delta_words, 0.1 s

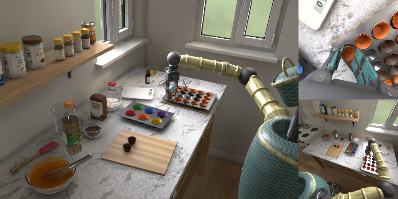R 176 833 1645, -1 100 -1, 96 1 27, 35. Base. Camera 913, 2 48 88, 100 -4 0

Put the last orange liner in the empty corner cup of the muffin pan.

R down 4 close 2 B500500500
